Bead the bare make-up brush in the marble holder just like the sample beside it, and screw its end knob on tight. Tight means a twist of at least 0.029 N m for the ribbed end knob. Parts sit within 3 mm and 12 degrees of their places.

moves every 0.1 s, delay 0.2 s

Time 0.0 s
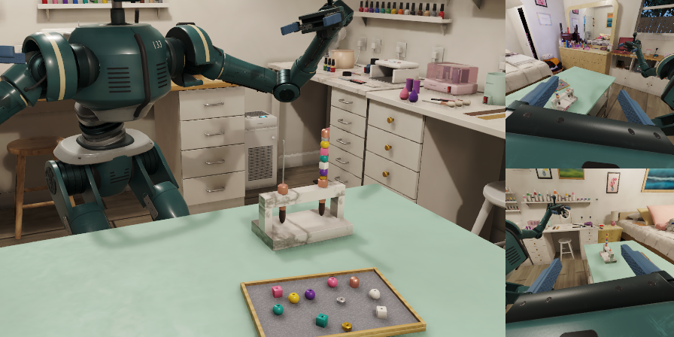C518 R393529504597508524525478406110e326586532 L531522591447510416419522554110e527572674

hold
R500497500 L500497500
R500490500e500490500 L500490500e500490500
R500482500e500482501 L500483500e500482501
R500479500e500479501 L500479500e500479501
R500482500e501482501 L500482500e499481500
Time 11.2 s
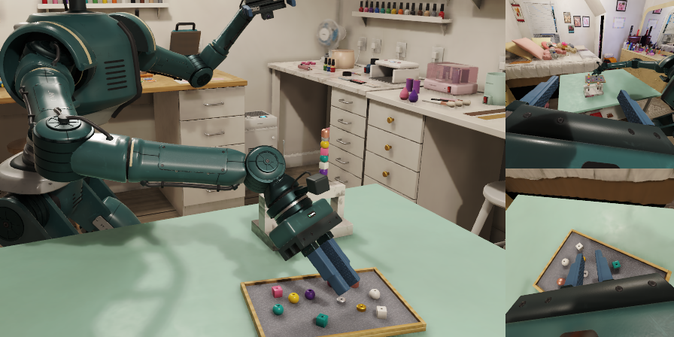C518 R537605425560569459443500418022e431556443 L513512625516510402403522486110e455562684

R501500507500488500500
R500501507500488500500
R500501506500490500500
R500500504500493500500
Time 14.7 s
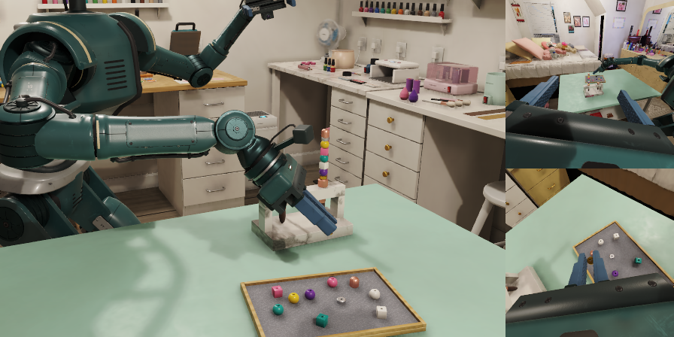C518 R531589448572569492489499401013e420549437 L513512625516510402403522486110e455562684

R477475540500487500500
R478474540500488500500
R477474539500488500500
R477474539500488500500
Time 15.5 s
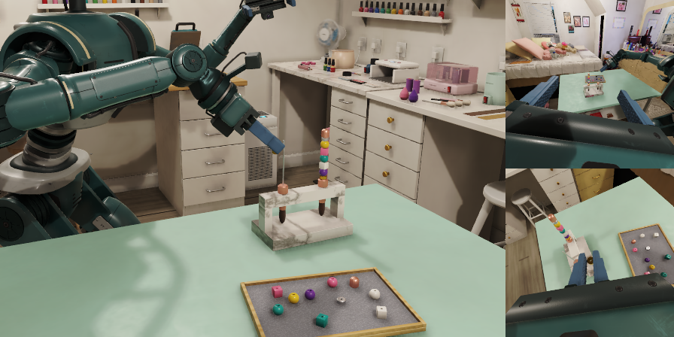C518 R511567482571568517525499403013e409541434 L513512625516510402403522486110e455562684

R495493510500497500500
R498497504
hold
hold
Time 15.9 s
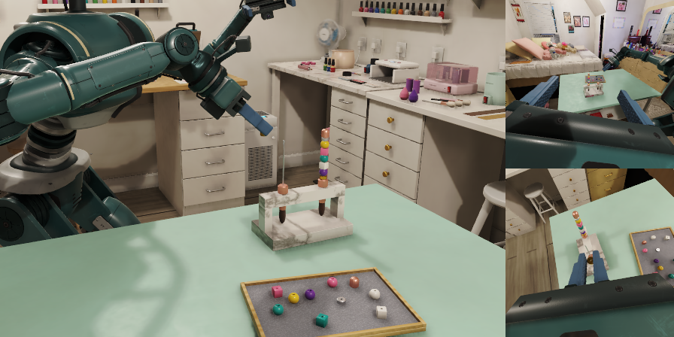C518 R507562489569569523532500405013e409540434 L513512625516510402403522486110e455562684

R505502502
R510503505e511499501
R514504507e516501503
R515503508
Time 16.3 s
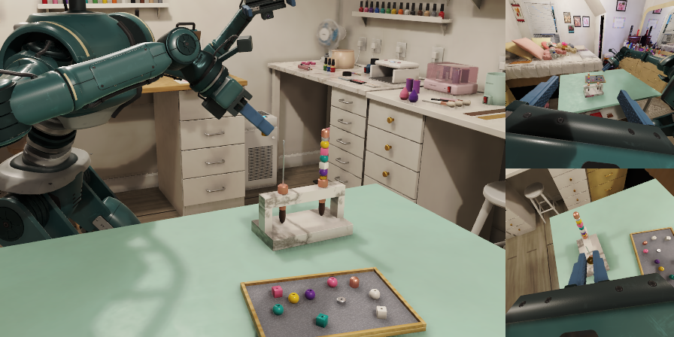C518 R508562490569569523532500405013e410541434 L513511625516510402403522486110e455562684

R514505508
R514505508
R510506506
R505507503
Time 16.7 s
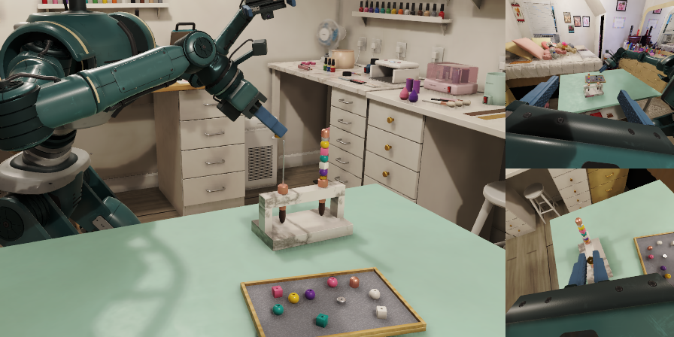C518 R515564494569569523532500405013e418542436 L513512625516510402403522486110e455562685

R503507501
R501509501
R500513500
R500518499
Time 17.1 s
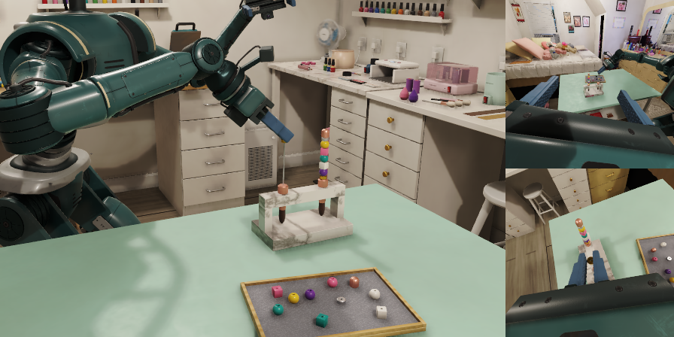C518 R517567495569569523532500405013e421543437 L513512625516510402403522486110e455562685

R501524500
R501529500
R500531499
R500529499
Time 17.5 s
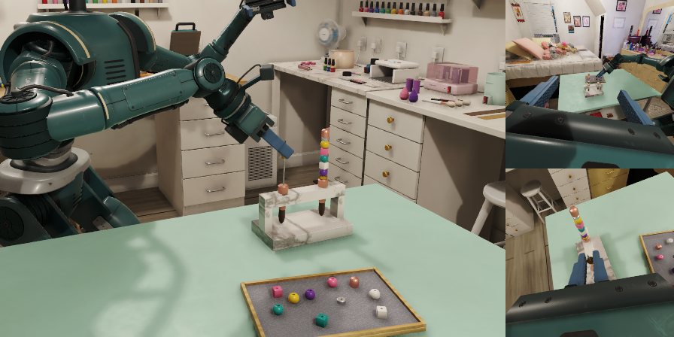C518 R517576495569569523532500405013e420545437 L513512625516510402403522486110e455562685

R501523500
R501515500
R501507500
hold
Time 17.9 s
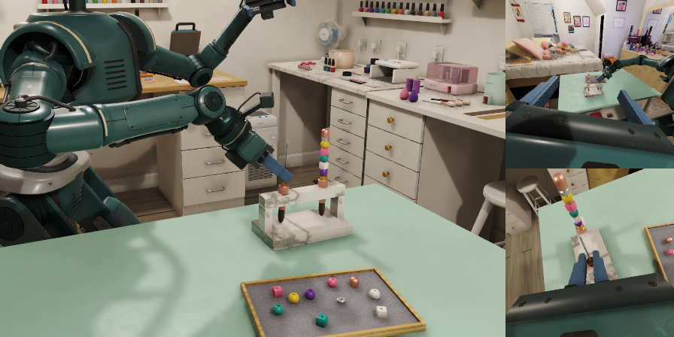C518 R517587495569569523532500405013e419549437 L513511625516510402403522486110e455562684

hold
R500500500500500500500
hold
R501500500
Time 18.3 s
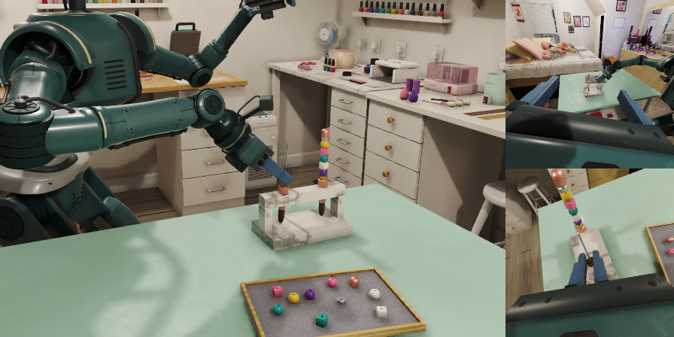C518 R517588495569568523532500405013e419549437 L513511625516510402403522486110e455562685

hold
R500500500
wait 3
R500500500500500500512
hold
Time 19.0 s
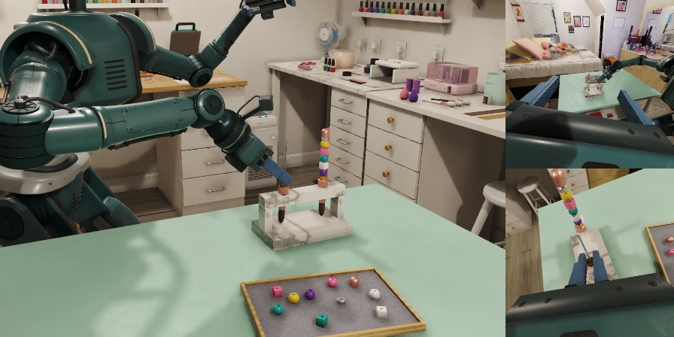C518 R517588495569568523532500405013e419549437 L513512625516510402403522486110e455562684

hold
hold
hold
R497499499
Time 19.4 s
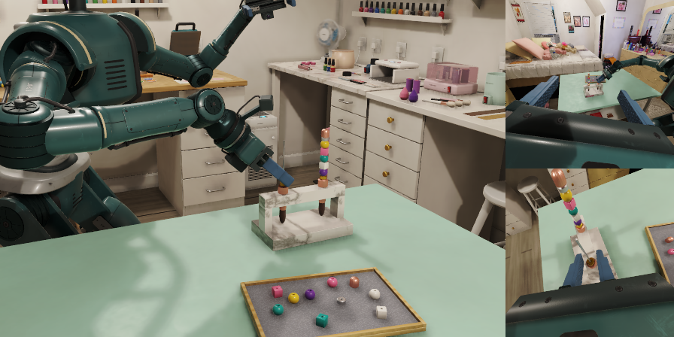C518 R517588495569568523532500405025e419549437 L513512625516510402403522486110e455562684

R492496498
R486492493
R480489487500502500500
R484494479500505500500
R493504471500508501500
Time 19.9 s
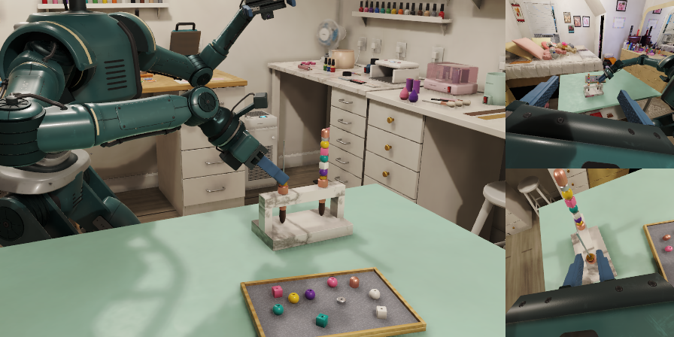C518 R513586493569568523532500405025e415547436 L513512625516510402403522486110e455562684

R503513462500511501500
R507518454500513501500
R509520450500515501500
R509521450500516501500
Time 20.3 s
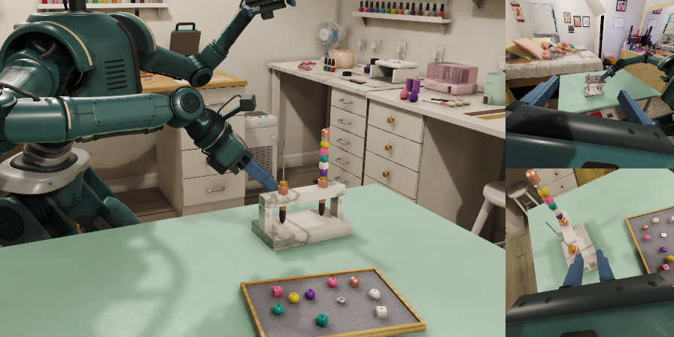C518 R510587481571569515521500402025e407543434 L513512625516510402403522486110e455562684

R510522449500516501500
R509522449500516501500
R508520452500515501500
R508518455500514501500
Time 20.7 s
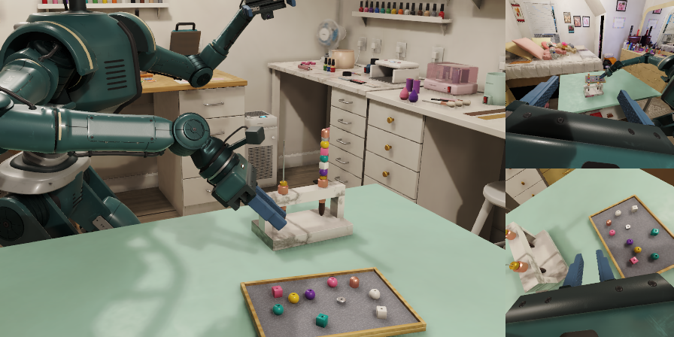C518 R514596459571570499498500400025e405544434 L513512625516510402403522486110e455562684

R506514465500511501500
R504509477500508500500
R502505489
R501502496
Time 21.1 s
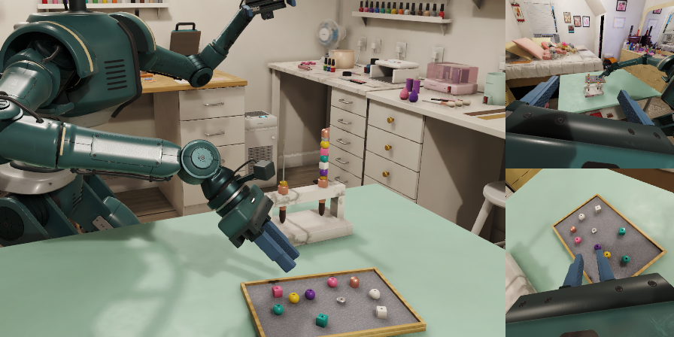C518 R517604440568572485478500403025e408547435 L513512625516510402403522486110e455562685

R500500499
hold
hold
R503503499
R508507498
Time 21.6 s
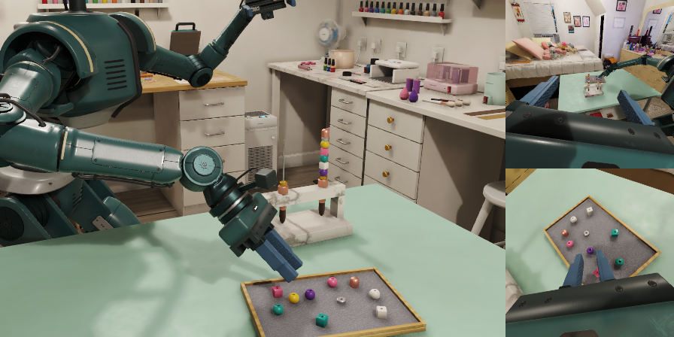C518 R518606437568571482475500403025e409548435 L513512625516510402403522486110e455562685

R513512497e514506503
R516515496
R514514497
R508513498
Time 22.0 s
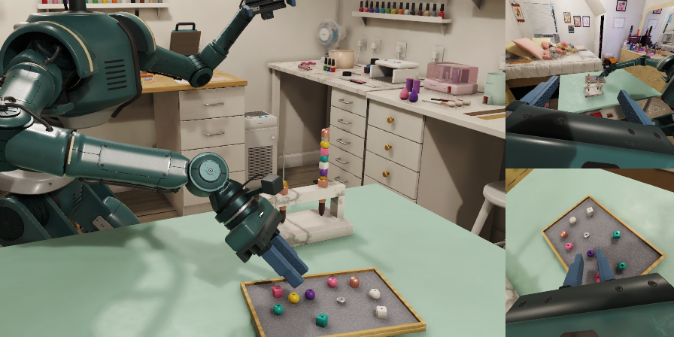C518 R521609436568571482475500403025e412549436 L513512625516510402403522486110e455562684

R503508499
hold
R500500500500501500500
hold
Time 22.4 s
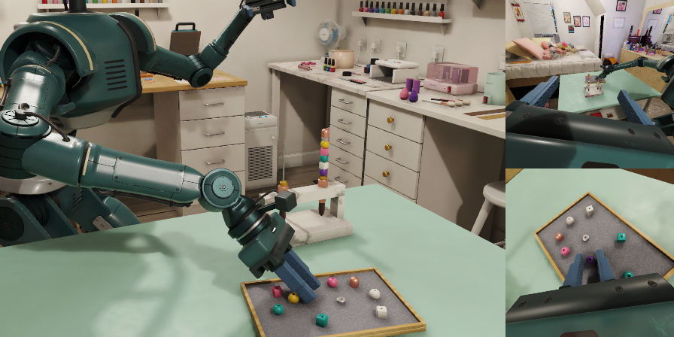C518 R525614435568571482475500403025e416553437 L513512625516510402403522486110e455562684

hold
R500500500500500500487
hold
hold
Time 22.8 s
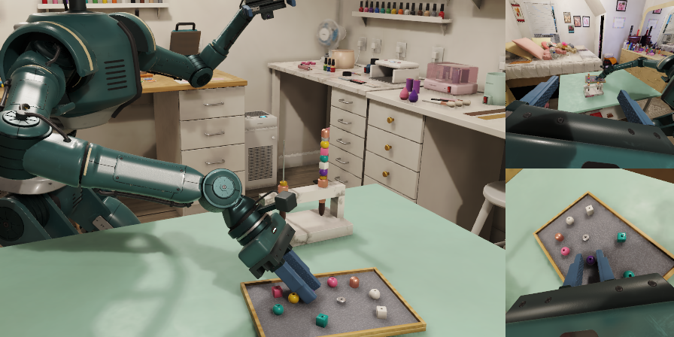C518 R525614435568571482474500403025e416553437 L513512625516510402403522486110e455562685

hold
hold
R500496500
R500490500
R500480503500499500500
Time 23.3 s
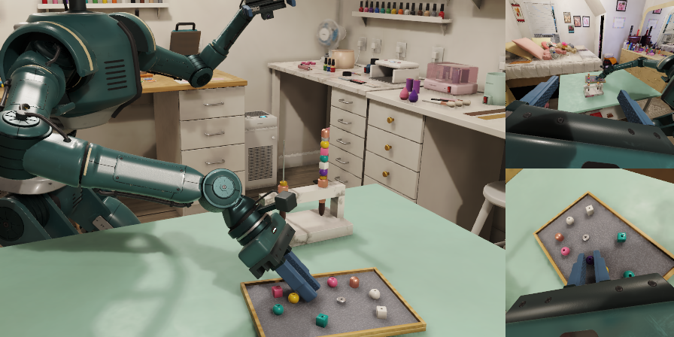C518 R525614435568571482474500403016e416553437 L513512625516510402403522486110e455562684

R498471508500497500500
R496466516500495500500
R495464525500493500500
R493466533500490501500
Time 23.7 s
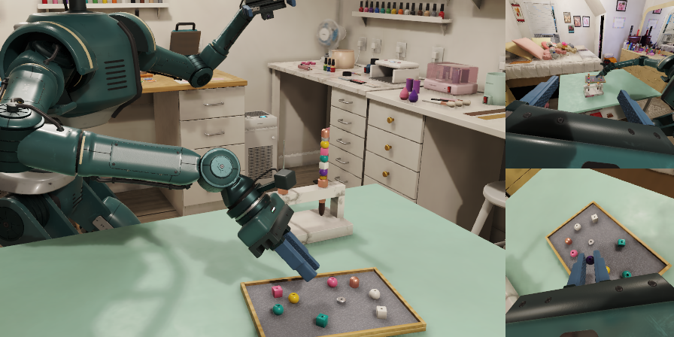C518 R524604437568571484477500403016e415550436 L513512625516510402403522486110e455562684

R492467537500489501500
R492468539500488500500
R491470541500488500500
R491470543500487500500
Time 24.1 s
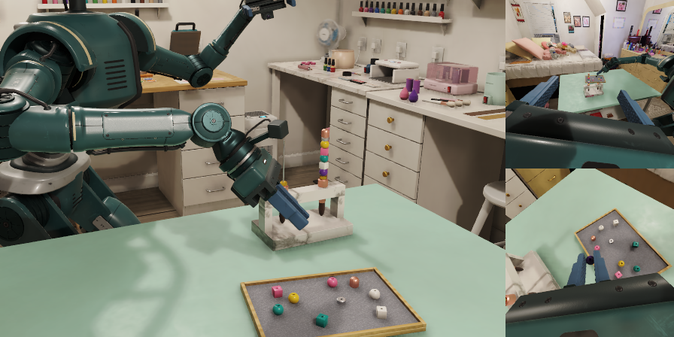C518 R521589452570571493491500400016e411545435 L513512625516510402403522486110e455562684

R491473543501487500500
R491475544501487500500
R490475546500487500500
R491476544500487500500e512496502
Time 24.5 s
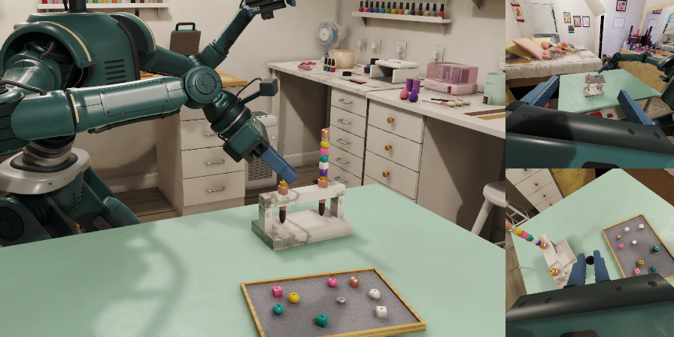C518 R517576471570571507510500401016e411543435 L513512625516510402403522486110e455562684

R491479539500488500500
R493484531500491500500
R495490521500494500500
R498494511
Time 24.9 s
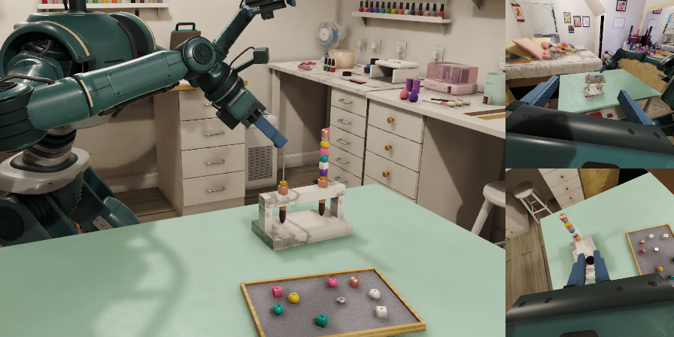C518 R513566489568571519528500404016e415542435 L513512625516510402403522486110e455562684

R499498504501498500500
R500500500
R500500499500500500500
R500500499
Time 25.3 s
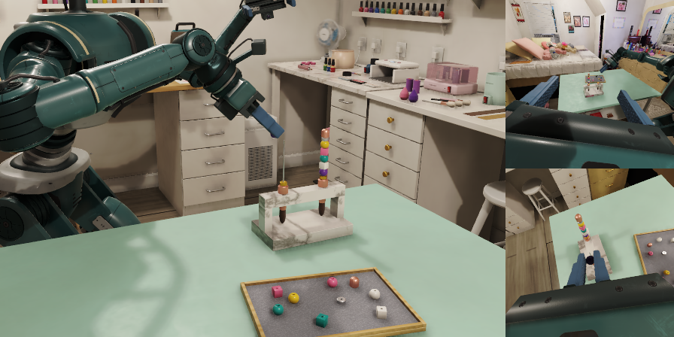C518 R512564493567571523532500405016e418542436 L513512625516510402403522486110e455562685

hold
R504500501
R509500504
R510502505
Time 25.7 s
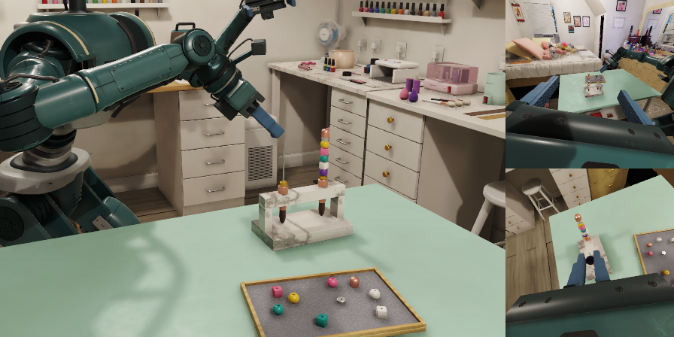C518 R512564493567571523532500405016e418542436 L513512625516510402403522486110e455562685

R509504504
R506505502
R503507502
R501509501
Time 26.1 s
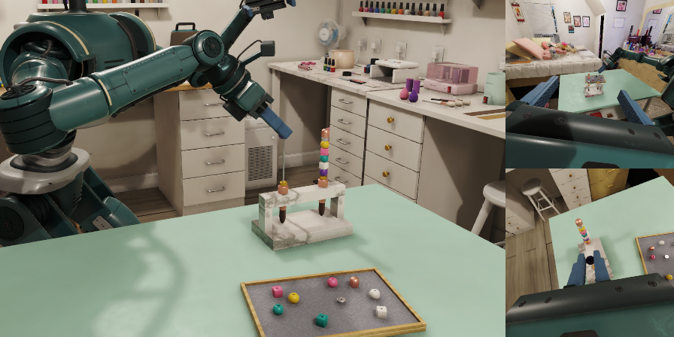C518 R516565494567571523532500405016e422543437 L513512625516510402403522486110e455562685

R500512500
R500518499
R501525499
R501530500
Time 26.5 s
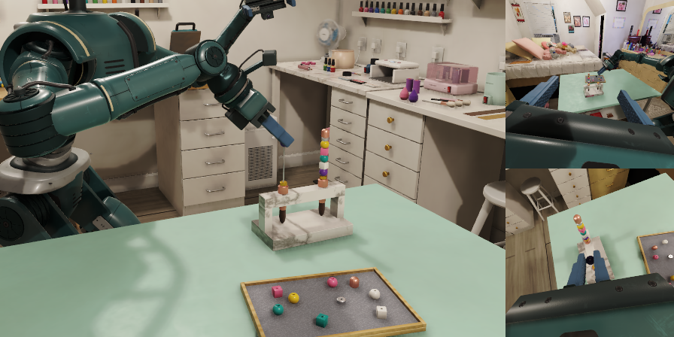C518 R517570495567571523532500405016e422545437 L513512625516510402403522486110e455562685

R500532500
R500525500
R500518499
R500510500
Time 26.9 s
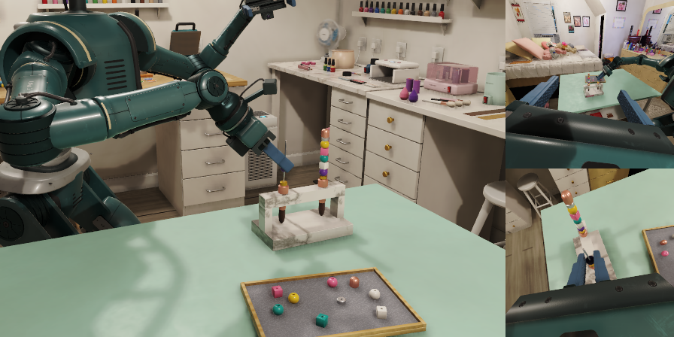C518 R517583495567571523532500405016e420548437 L513512625516510402403522486110e455562685

R500504500
hold
R500500500
R500500500500500500510
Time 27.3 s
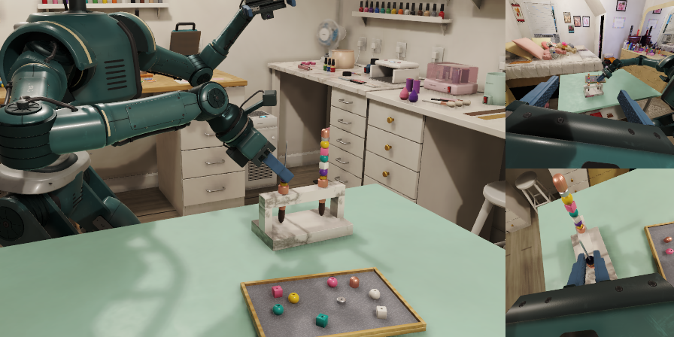C518 R517586495567571523532500405016e420549437 L513512625516510402403522486110e455562685

hold
hold
hold
hold
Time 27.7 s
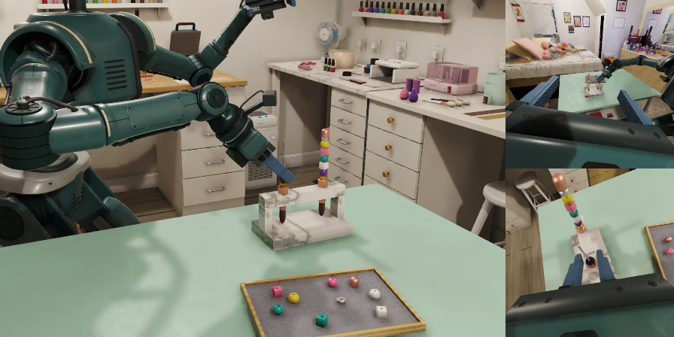C518 R517586495567571523532500405026e420549437 L513512625516510402403522486110e455562685

R497498499
R493494497
R486490493500501500500
R481488488
R487492482500502500500
R499500474500504500500
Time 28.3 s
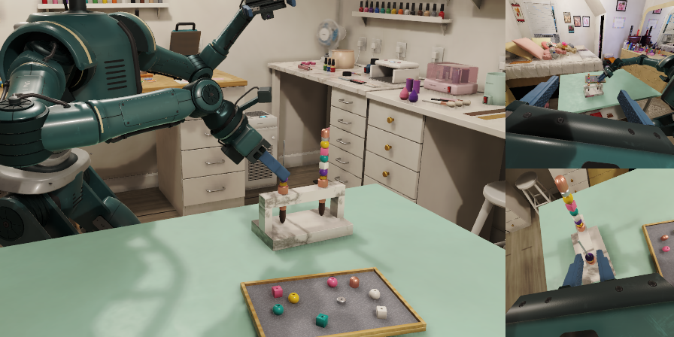C518 R513584493567571523532500405026e417547436 L513512625516510402403522486110e455562685

R511509467500505500500
R519514461500506499500
R522516459500508499500
R523517457500508499497
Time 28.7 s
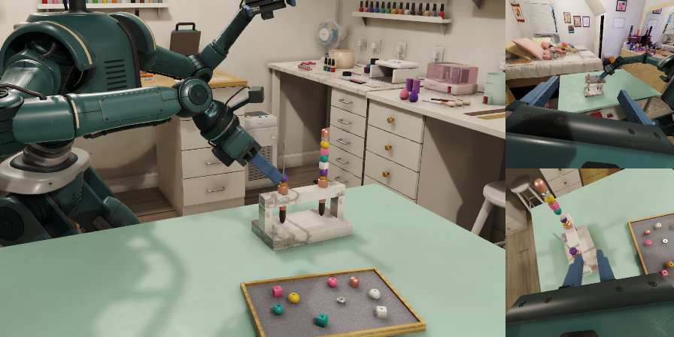C518 R512583482568571519527500404026e410544435 L513512625516510402403522486110e455562685

R524516456500508499500e510503502
R524517456500508499500
R523516456500508499500
R522516457500508499500
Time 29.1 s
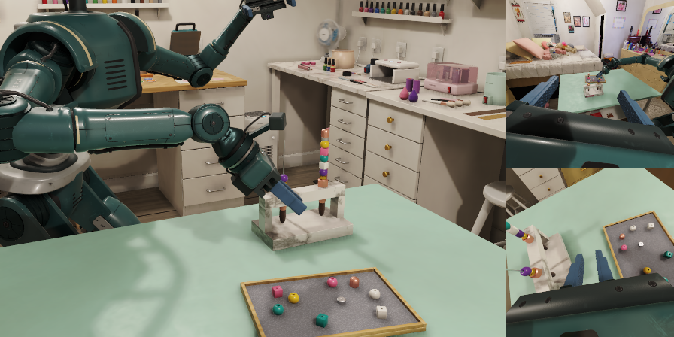C518 R522591463571570511515500401023e412546435 L513512625516510402403522486110e455562684

R523516457500508499500
R524517456500508499500
R522516459500508499500
R520515462500507499500
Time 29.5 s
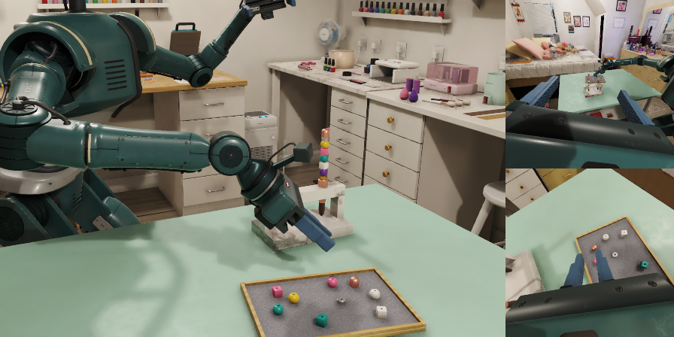C518 R533598444572569502503500400023e419550437 L513511625516510402403522486110e455562685

R516511470500505499500
R511507480500504499500
R506503491
R503501497
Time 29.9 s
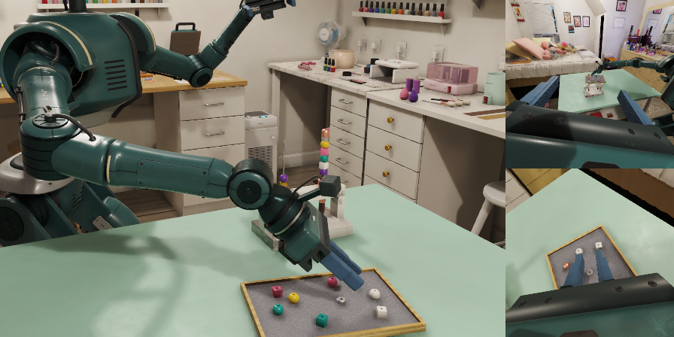C518 R541605427573568495493500400023e428555441 L513512625516510402403522486110e455562685

hold
hold
R501500500
R505503498500501500500
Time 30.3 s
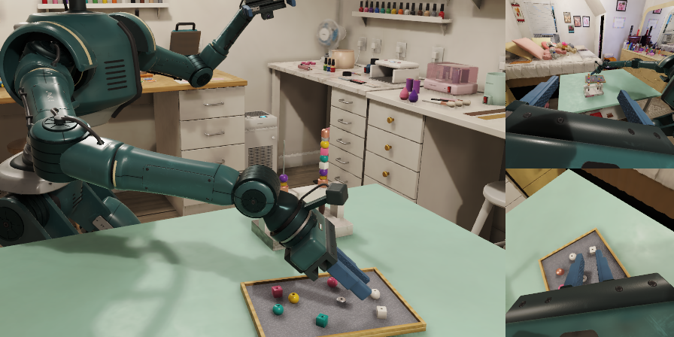C518 R543606425573568494492500400023e430556442 L513512625516510402403522486110e455562685

R511507497
R516512496
R517515496
R512514497
